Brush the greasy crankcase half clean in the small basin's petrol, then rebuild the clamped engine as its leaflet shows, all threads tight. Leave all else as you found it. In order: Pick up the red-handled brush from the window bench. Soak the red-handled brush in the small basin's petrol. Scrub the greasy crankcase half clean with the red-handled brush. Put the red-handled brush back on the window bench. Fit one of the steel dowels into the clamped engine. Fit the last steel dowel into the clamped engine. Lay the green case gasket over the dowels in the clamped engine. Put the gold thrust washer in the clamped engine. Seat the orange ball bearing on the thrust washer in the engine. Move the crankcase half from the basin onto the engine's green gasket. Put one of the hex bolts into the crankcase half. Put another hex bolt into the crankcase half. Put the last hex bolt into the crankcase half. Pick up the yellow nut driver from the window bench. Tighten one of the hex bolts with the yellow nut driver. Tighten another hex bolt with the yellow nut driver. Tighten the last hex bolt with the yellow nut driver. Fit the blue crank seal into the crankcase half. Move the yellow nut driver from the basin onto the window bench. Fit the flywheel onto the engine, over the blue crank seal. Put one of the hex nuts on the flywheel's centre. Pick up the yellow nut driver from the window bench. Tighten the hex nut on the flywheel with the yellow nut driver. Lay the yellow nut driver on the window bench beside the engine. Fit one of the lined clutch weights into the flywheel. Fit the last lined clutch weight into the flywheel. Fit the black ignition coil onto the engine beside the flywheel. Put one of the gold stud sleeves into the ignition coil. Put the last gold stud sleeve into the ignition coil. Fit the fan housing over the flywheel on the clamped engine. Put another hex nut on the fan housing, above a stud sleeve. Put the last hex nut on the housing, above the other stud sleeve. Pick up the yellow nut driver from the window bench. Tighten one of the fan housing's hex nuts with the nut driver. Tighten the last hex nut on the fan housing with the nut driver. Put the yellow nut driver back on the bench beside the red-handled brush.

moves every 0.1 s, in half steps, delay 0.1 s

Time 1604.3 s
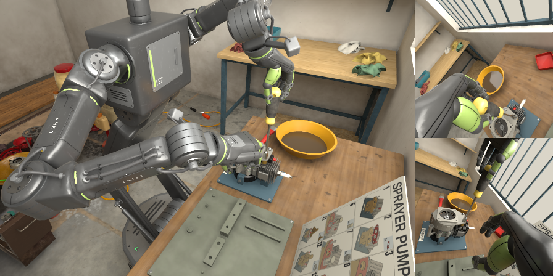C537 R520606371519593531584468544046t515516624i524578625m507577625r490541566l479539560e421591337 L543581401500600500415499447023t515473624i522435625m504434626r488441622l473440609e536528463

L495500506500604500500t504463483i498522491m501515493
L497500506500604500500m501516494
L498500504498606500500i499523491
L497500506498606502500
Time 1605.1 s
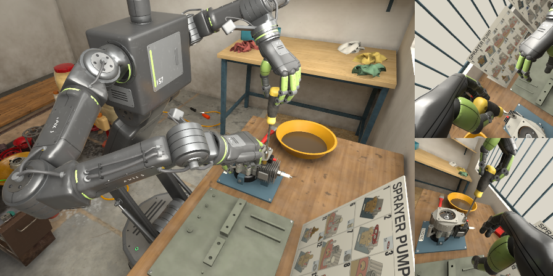C537 R520606371519593531584469544046t515516624i524578625m507577625r490541566l479539560e421591337 L542580402500600500449500586022t516472623i523436625m504434626r488441622l473440609e555537496

L502500504500592502500
L502500502500592500500e514568479
L500498502500596500500
L500498502500600500500
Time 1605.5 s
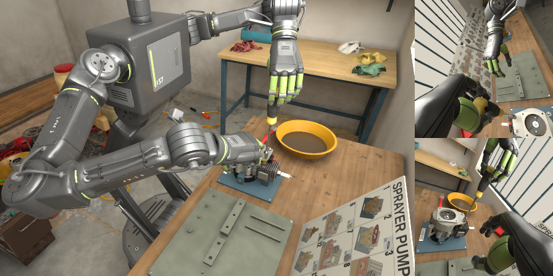C537 R520606371519593531584469544046t515516624i524578625m507577625r490541566l479539560e420591337 L542580402501600500518500598022t516472623i523436625m504434626r488441622l473440609e560551498

L500498502498602500500
L500498502500604500500e479510415
L502498502500606500500
L502498502500602498500m501517493e456480401
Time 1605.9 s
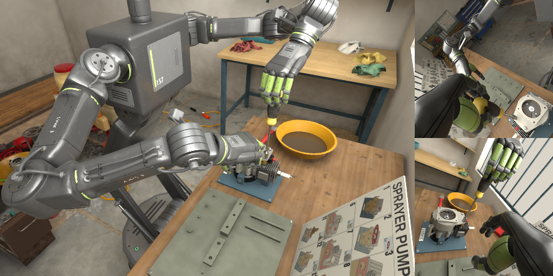C537 R520606371518593531584469544046t515516624i524578625m507577625r490541566l479539560e420591337 L542580402500600499582501558022t516472623i523436625m504434626r488441622l473440609e558558484

L500498504500586498500e454468419
L500498504500564498500e458466437
L500498504500534498500
Lt503468486i497521492m500516493
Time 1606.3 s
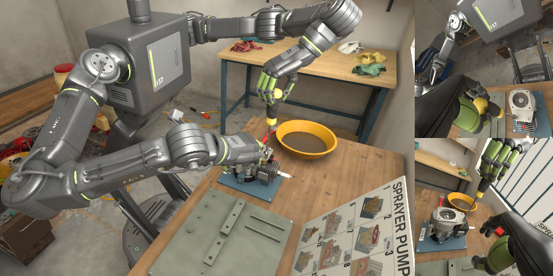C537 R520606371519593531584469544046t515516624i524578625m507577625r490541566l479539560e420591337 L543581402499600499600501497022t516472623i523436625m504434626r488441622l473440609e549552466

L502498504500502498500t502475491i497517494m500514494
L500498504
Li499517494
Lt501481495i500512497m501509497
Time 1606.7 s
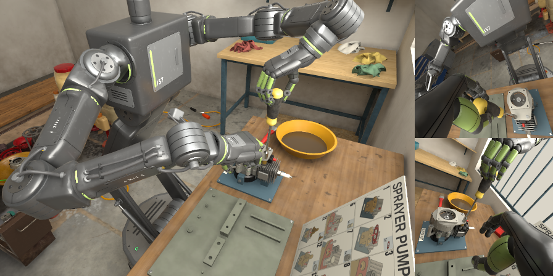C537 R520606371518593531584469544046t515516624i524578625m507577625r490541566l479539560e421591337 L543581402499600499600501491023t516473624i521435625m503435626r488441622l473440609e548552465

Lt500494499i500503499m500503499
Lt500501500i500498500m500499500r500499500l500499500
Lt500502500i499496500m500496500r500496500l500496500
Lt500504500i499495500m500494500r500493500l500493500
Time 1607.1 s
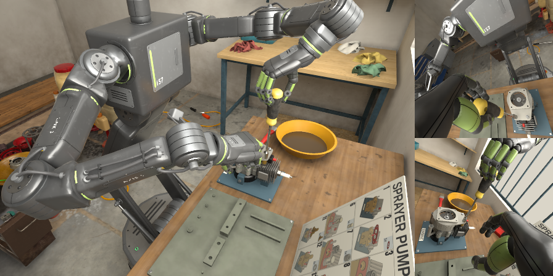C537 R520606371519593531584469544046t515516624i524578625m507577625r490541566l479539560e420591337 L543581402500600499600500491026t515475624i521434625m503434626r488440622l473439609e548552465

Lt500511500i499487500m501488499r500484500l500484501
Lt500509500i500491500m501491499r500486500
Lt500505500m501496500l500490500
hold
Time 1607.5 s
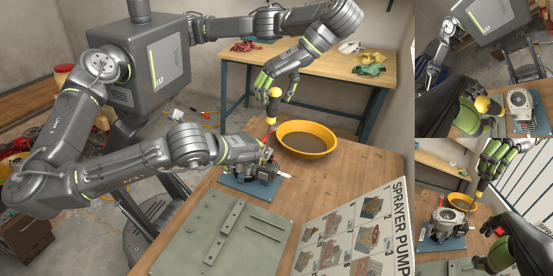C537 R520606371519593531584469544046t515516624i524578625m507577625r490541566l479539560e420591337 L543581402500600499600500491046t515484624i521423625m504423625r488426622l472424610e548552465

Lt500499500r500499500
L500498504500498500500
L500498504500494500500
L498498504500482500500
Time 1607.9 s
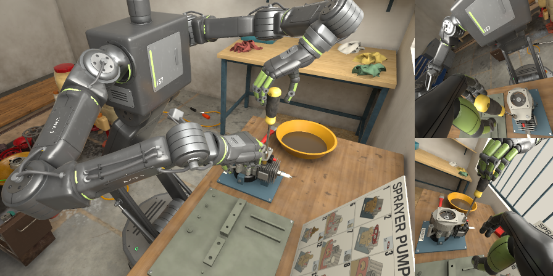C537 R520606371519593531584469544046t515516624i524578625m507577625r490541566l479539560e420591337 L543581402500600499600500492047t515484624i521422625m504423626r488423622l472421609e548552465

L498498504500456500500
L497498506500430500500e537502570
L497498506500414500500
L497498506500406500500
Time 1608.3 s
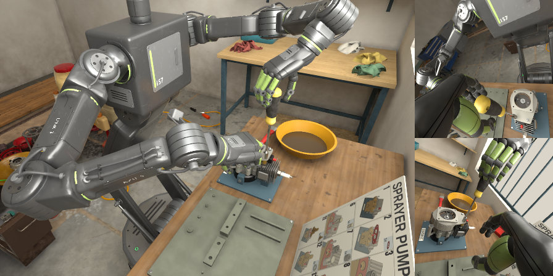C537 R520606371519593531584469544046t515516624i524578625m507577625r490541566l479539560e421591337 L543581402500600500597500524046t515484624i521422625m504423626r488423622l472421609e553552474

L498498504500402500500e523484585
L498498502498402500500
L498498502498402500500
L498498502498404500500e493446550
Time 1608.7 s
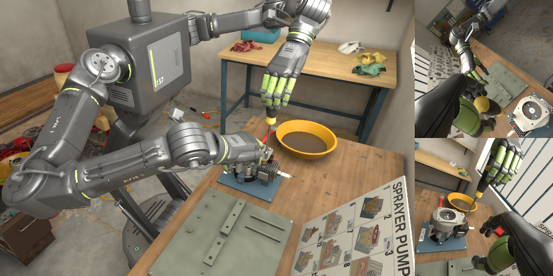C537 R520606371519593531584469544046t515516624i524578625m507577625r490541566l479539560e420591337 L543581402501600501557499583046t515484624i521422625m504423626r488423622l472421609e558549493

L498498502498408500500e479422532
L498498502500410500500
L498498502500410500500
L498498502498412500500e462432476
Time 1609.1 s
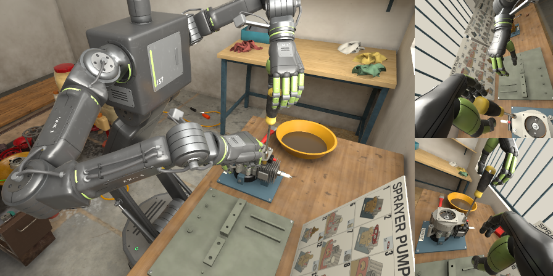C537 R520606371519593531584469544046t515516624i524578625m507577625r490541566l479539560e420591337 L542581402501600501489499599046t515484624i521422625m504423626r488423622l472421609e554534501

L500498502500408500500
L502496502500404500500
L502496502500402498500e445450428
L500496502500400498500
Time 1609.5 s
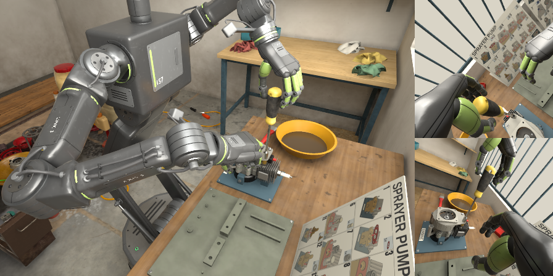C537 R520606371518593531584469544046t515516624i524578625m507577625r490541566l479539560e420591337 L542581401500600500428500569046t515484624i521422625m504423626r488423622l472421609e546520493

L500498502500400500500
L500498502500402500500
L500498502502402500500e473528415
L498498502502402500500e500566418
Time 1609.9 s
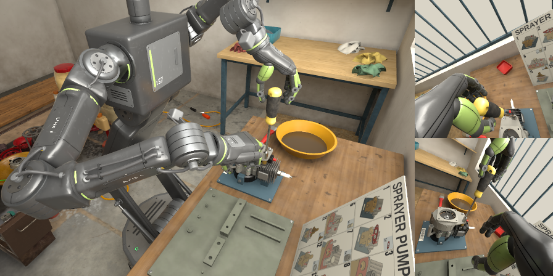C537 R520606371519593531584469544046t515516624i524578625m507577625r490541566l479539560e421591337 L543581401500600499400500501046t515484624i521422625m504423626r488423622l472421609e534515476

L498500504502412500500e513582429
L500500504502428500500
L498500504500454500500
L495500506500482502500
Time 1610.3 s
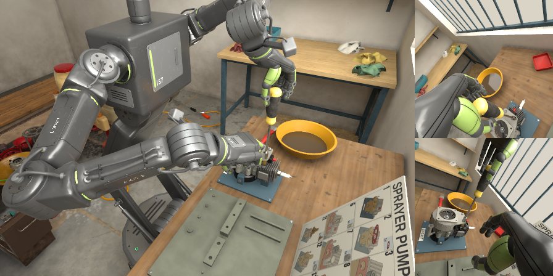C537 R520607371518593531584469544046t515516624i524578625m507577625r490541566l479539560e421591337 L543581401501600500421501439046t515484624i521422625m504423626r488423622l472421609e534528461

L497498506500496502500
hold
hold
hold
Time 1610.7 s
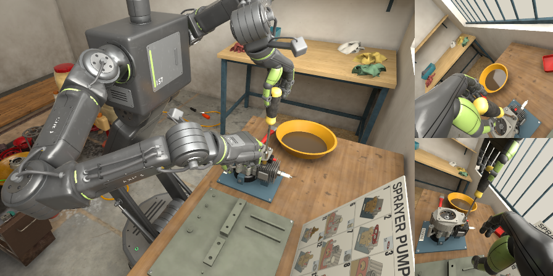C537 R520606371519593531584469544046t515516624i524578625m507577625r490541566l479539560e421591337 L543580401500600500426500433046t515484624i521422625m504423626r488423622l472421609e534529460

hold
L498502504
hold
L500500504
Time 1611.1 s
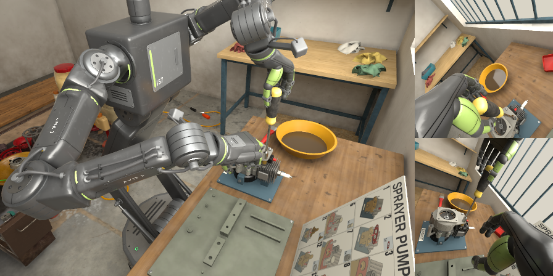C537 R520606371519593531584469544046t515516624i524578625m507577625r490541566l479539560e421591337 L543581401500600500426500433046t515484624i521422625m504423626r488423622l472421609e534529460

hold
hold
L500498504t500495500i500505500m500506499r500505500l500504500
hold
Li500505500m500505500r500505500l500504500
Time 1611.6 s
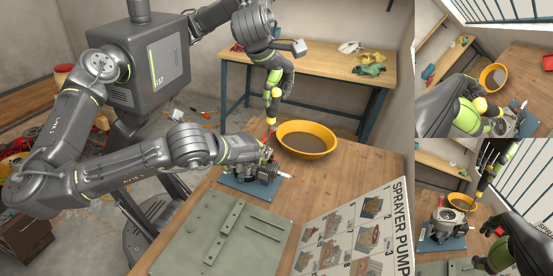C537 R520606371519593531584469544046t515516624i524578625m507577625r490541566l479539560e421591337 L543581401500600500426500433041t515481624i521425625m504426625r488425622l472423609e534529460

Lt500496500i500505500m500504500r500505500l500505500
Li500505500m500504500r500505500
Lt500497500i500505500m500505500r500505500l500505500
Lt500496500i500505500m500505500r500505500l500505500
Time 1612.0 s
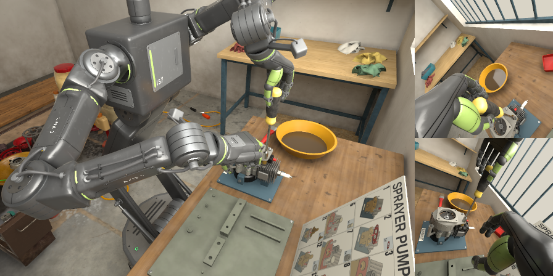C537 R520606371519593531584469544046t515516624i524578625m507577625r490541566l479539560e421591337 L543581401500600500426500433030t515477624i521431625m504432625r488432622l472428609e534529460

Li500505500m500505500r500505500l500505500
Lt500501500i500505500m499500500r500505500l500506500
Li500506500m500499500r500505500l500506500
Lt500488498i500504499m500503499
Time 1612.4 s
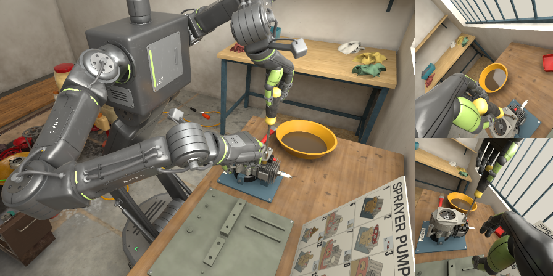C537 R520606371519593531584469544046t515516624i524578625m507577625r490541566l479539560e421591337 L543581401500600500426500433026t515477624i521437626m504434625r488438622l472436609e534529460

Lt503471491i500511495m501508497
Lt504461484i499517492m500511496
Lt504465485i499519492
L498498504500506500500t504466485i499522492m501513495r500501500l500502500
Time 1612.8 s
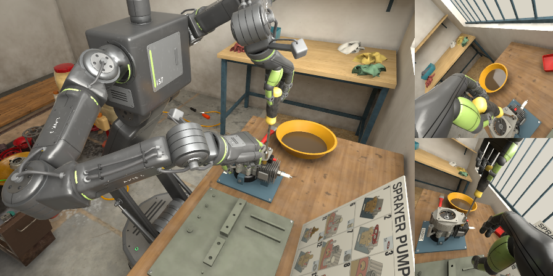C537 R520606371518593531584469544046t515516624i524578625m507577625r490541566l479539560e421591337 L543581401500600500426500433022t516472624i521436625m504434625r488441622l472439609e534529460

L498498504500530500500t504466485m501514495
L500498504500558500500t503465485i499523491
L499498506498584500500e531480555
L497498506498602500500t503462482i498525490m501515494
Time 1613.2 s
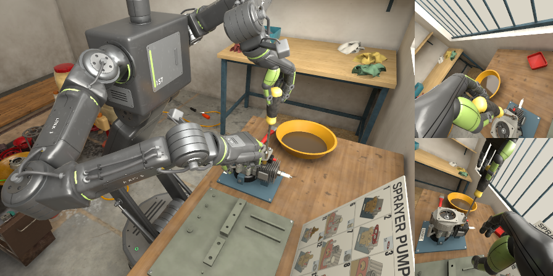C537 R520606371519593531584468544046t515516624i524578625m507577625r490541566l479539560e421591337 L543581401501600501409501459021t516471624i522436626m504434626r488442622l472440609e536527464

L497500506498608500500e544496581
L497500506500608502500
L495500506500608502500
L498500504498608500500e548540585
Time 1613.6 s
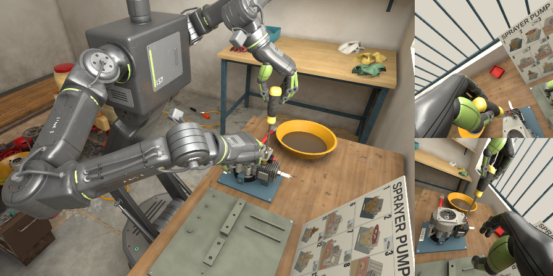C537 R520606371519593531584469544046t515516624i524578625m507577625r490541566l479539560e421591337 L543581402501600500405501530021t517471624i517435625m503435625r488442622l472440609e546526482

L498500504498604500500
L497500506498600502500t500462482i504526489
L499500506500596502500
L502500504500592502500e522554524
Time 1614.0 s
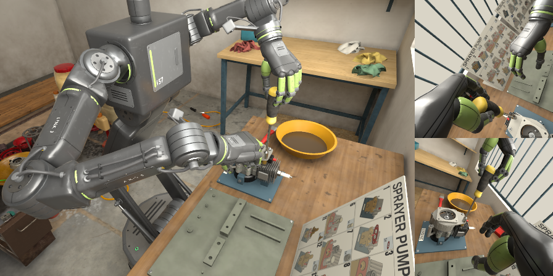C537 R520606371519593531584469544046t515516624i524578625m507577625r490541566l479539560e421591337 L542581402501600499463502593019t516471624i527439625m504434626r488442622l472440609e555536498

L502498502498590502500i491513495m501518493
L502498504498590500500t505463482i491511496m502525490r500505499l501502500e516568482
L502498504500592500500
L502500504500598500500t507465483i494518492m503528488r502511496l500503500
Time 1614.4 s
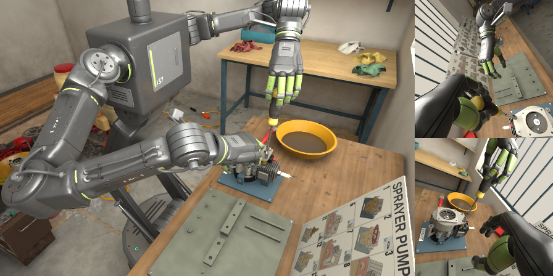C537 R520606371519593531584469544046t515516624i524578625m507577625r490541566l479539560e420591337 L543581402500600498531502595015t513466623i525443624m502429627r486439623l472442609e559549500

L502500504500602498500
L504498502500606498500i496521491m502529487r503511495e477510407
L504498502500606498500
L502498502498592496500
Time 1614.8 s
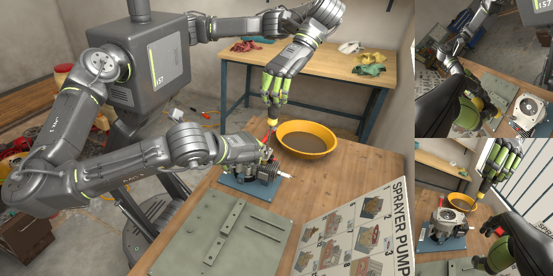C537 R520606371519593531584469544046t515516624i524578625m507577625r490541566l479539560e420591337 L543581403498600499589503545015t514467623i523442625m508431627r485442622l472444609e558557484

L500498502498570496500e463480428
L500498502498540496500t508463482i497520491m496527488r503510496
hold
hold
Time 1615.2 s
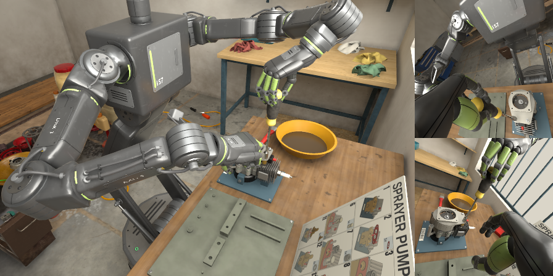C537 R520606371519593531584469544046t515516624i524578625m507577625r490541566l479539560e420591337 L543581403497600499600503504015t513467623i523443624m511432627r485443622l472444609e551555469

Lt509463481m494527487r504511495
R502498504502500502500t500499500i500501500m500501500
R515492512519502514500 L500498502498496498500
R532486519535502528500 L500498504496492498500t504465482i498524490m503527488r503504498l500501500
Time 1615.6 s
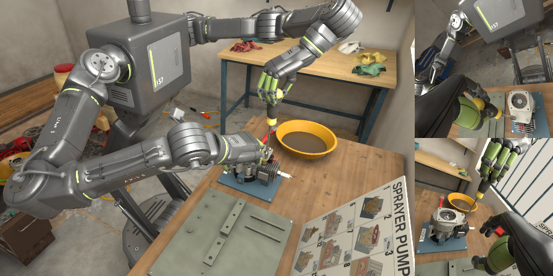C537 R521606372517593533585469543047t515516624i524578625m507578625r490541566l479539560e421591337 L543581403498600500600502504014t520465623i521439626m501433627r486449621l472444609e550554468

R544484527545502535500 L501498508496490498500t497468483r501496501
R547484533551502535500 L501496508496490498500t494469484i498531486m506523489r499491504
R545484533553504536500 L501496508498490498500t492468484
R543484533553504534500 L497496506498490498500
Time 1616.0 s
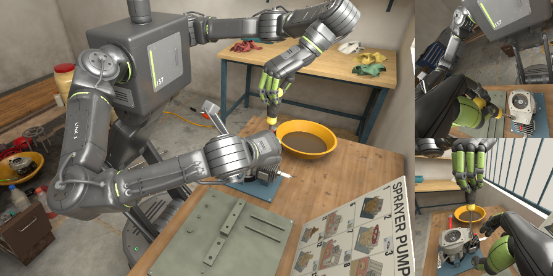C537 R530603378495576565592478533048t515516624i524578625m507578625r490541566l479539560e437596338 L543581404498600499599502511011t525464623i523440626m501436626r488454620l472445609e552555471

R541486532555502532500 Lt492466482i496527487
R541488534555502532500 Lm503525488r500493502
R541488534555504530500 L500498504
R541490536555504528500 Lt492466482m505525487r500495502
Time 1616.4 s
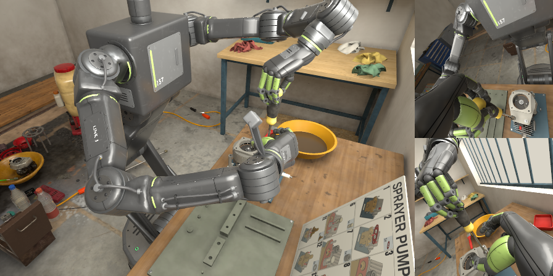C537 R539598386480539590596490525048t515516624i524578625m507578625r490541566l479539560e451602344 L543581404498600499599502514011t523464623i523440626m498436626r488452620l472445609e553555473

R537490534552502525500
R529492529544502521500 Lt490466482m507525486
R516494518525502511500
R503496508508502503500
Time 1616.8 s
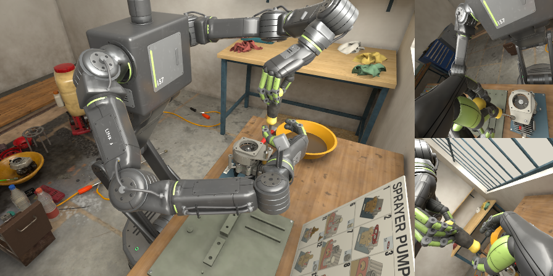C537 R546596392478500598598498522048t515516624i524578625m507578625r490541566l479539560e458609352 L543581404498600499599502514013t522465624i523440626m501435627r487451621l472445609e553555473

Lt490465482
R498498502 Li496525488r501499500
Lr502501499
Li496523489r502505498
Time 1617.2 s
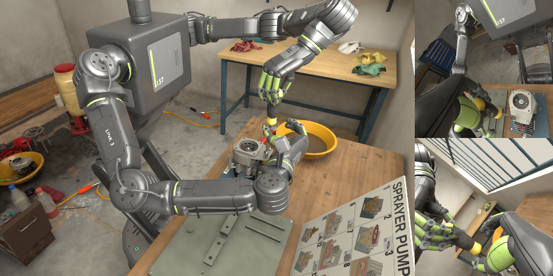C537 R546595392479499598598499521048t515516624i524578625m507578625r490541566l479539560e459610353 L543581404499600498599502514014t517467624i523443625m503433627r486445622l472445609e553555473

Lr503508496
L499498506t496463481i496520490r503509496
hold
hold
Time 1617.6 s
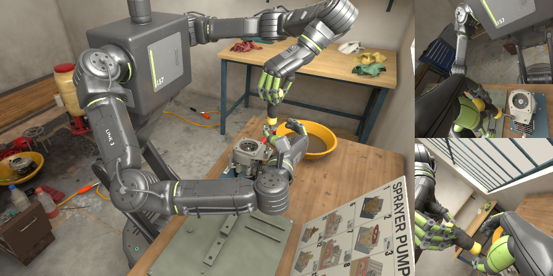C537 R546595392479499598598498521048t515516624i524578625m507578625r490541566l479539560e459610353 L543581404499600498599501514014t515468624i525446624m504433627r486445622l472445609e553555474

hold
Lt497461480r503510496
R499498512e502496498
R495498528
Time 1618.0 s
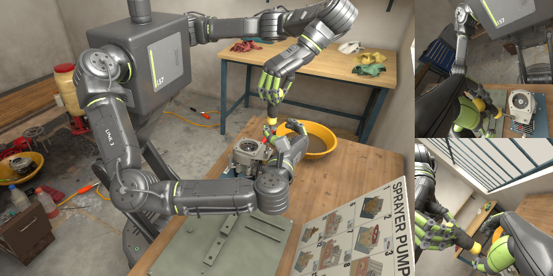C537 R546595392479499598598498521048t515516624i524578625m507578625r490541566l479539560e459610352 L543581404499600498599501514013t515469624i525447624m504433627r487445622l472445609e553555474

R492498537
R492498539
R495498530
R496498516
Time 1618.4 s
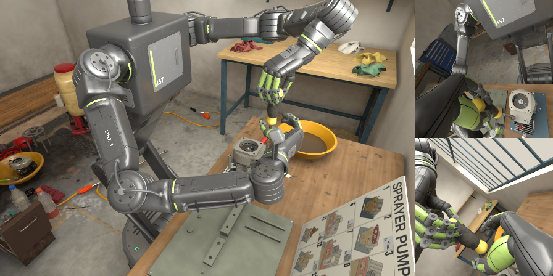C537 R545595399479499598598498521048t515516624i524578625m507578625r490541566l479539560e457611353 L543581404499600498599501514013t515469624i525447624m504433627r487445623l472445609e553555474

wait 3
R498498502
hold
R498498502
hold
Lt498461480i494517491r502511495
hold
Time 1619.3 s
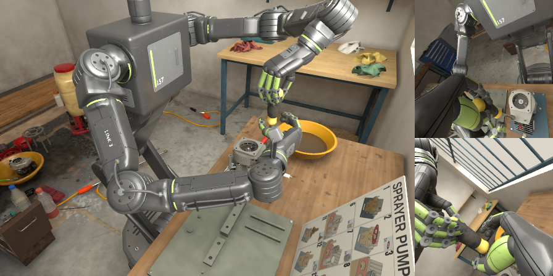C537 R545595400479499598598498521048t515516624i524578625m507578625r490541566l479539560e456612353 L543581404499600498599501514013t515469624i525447624m504433627r487445623l472445609e553555474

Rt500505500i500495500m500495500
hold
Rt500505500i500495500m500495500
Rt500504500i500495500m500495500 Lt499461481i496517492
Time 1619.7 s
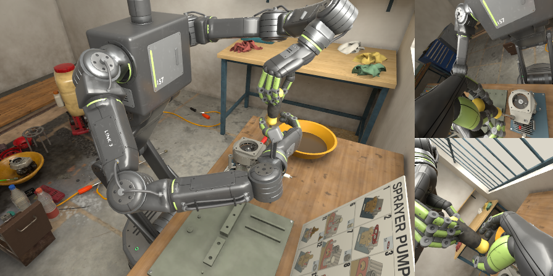C537 R545595400479499598598499521041t515519624i524575625m507574625r490541566l479539560e456612353 L543581404499600498599501514014t515468624i524447624m504433627r486445622l472445609e553555474

Rt500504500i500495500m500495500
Rt500504500i500495500m500495500
Rt500504500i500495500m500495500 Lt501462481i498516492
Rt500505500i500495500m500495500 Lt501465484i499514494r505513494
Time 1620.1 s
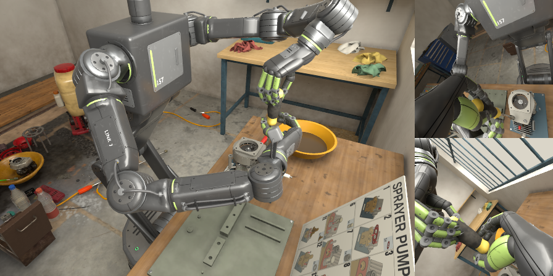C537 R545595400479499598598499521031t515523624i524569625m507569625r490541566l479539560e456612353 L543581404499600499599501514014t513468624i521446625m503433627r484444623l472445609e553555474

Rt500505500i500495500m500495500 Lt500473489i499510496m502526487
Rt500505500i500495500m500495500 Lt500474490i498509496r505512495
Rt500500499i500497500m499500500 Lt499473489i497510496m500525488
Rt501511497i499495498m499496498r500500499l500500499 Lt499472489m499524488
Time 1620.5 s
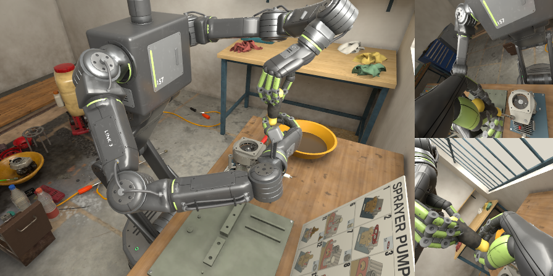C537 R545595400479499598598499521021t515528625i524563626m507564626r490541566l479539560e456612353 L543581404499600499599501514014t513469624i523446624m506433627r485444623l472445609e553555474

Rt502522493i498491497m499491496r500500497l500500497
Rt503529489i498487495m500486494l501500497 Lm504525487r504510495
Rr500500497l501501497
Rt502527490i498486495m499486494r500500497l501501497 Lt500467486i497512494r504512494
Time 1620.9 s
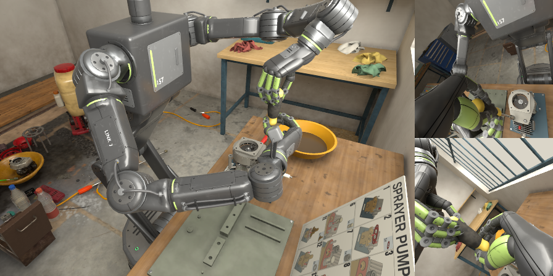C537 R545595400479499598598499521018t516530624i523562625m506563625r490541563l479539557e456612353 L543581404499600499599501514014t514469624i522446625m508433627r486444623l472445609e553555474

Lt502463483i497513493m495525487r504513494
R498498502t502528489r500500497l500500498 Lt504460480i497515492m495526486
Li497515493
Rr500501497l500500498 Lt505461481m495527486r504515493
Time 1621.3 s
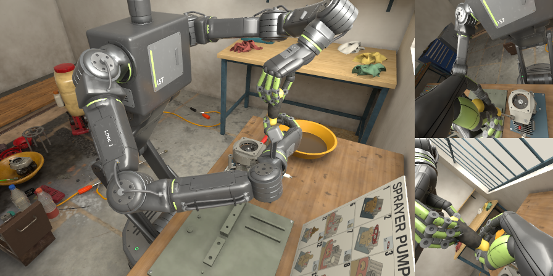C537 R545595400479499598598498521018t515529624i523562625m506562625r490541560l479540554e456612353 L543581404499600499599501514014t513469624i522446624m510433626r485443623l472445609e553555474

Lt505462482i498515493m498528485
Lt502480493i499508497m499515494r503508497
Rr499501499l500501499 Lt499500500i501500500m502501500r501499500
Lt499502500i500498500m503498500r500497500l500498500
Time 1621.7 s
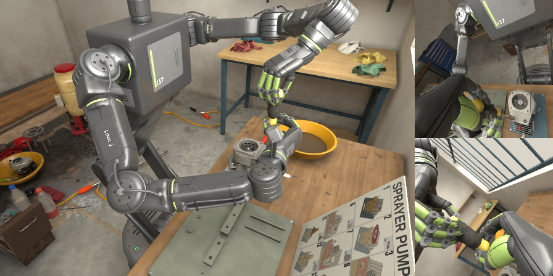C537 R545595400479499598598498521017t515530624i523562625m506563625r491541557l479540552e456612353 L543581404498600499599502514014t513468624i521445625m503433627r484443623l472445609e553555473

Lt499504500i500496500m501496500r500495500l500495500
Lt500510500i500486500m501492499r500486500l500484500
Rr500501499l500501499 Lt501515500i500479500m500487498r503477499l500477500
Lt502511500i500476499m499491498r503482498l501483500
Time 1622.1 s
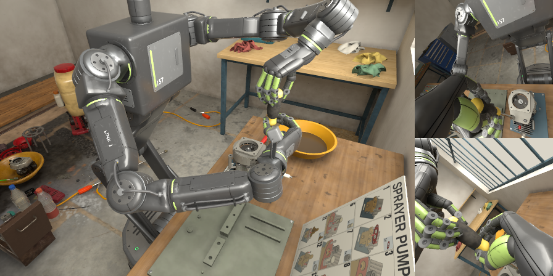C537 R544595400479499598598498521017t515530624i523562625m506563625r490542556l478541551e456612353 L543581404499600499599501514025t513474624i522440625m507427627r484436623l472438610e553555474

Lt502505500i499490500m498500499r503492499l501491499
Li499499501m498504500r501501500
Li499503501r501503500l500499500
L498498502500496500500
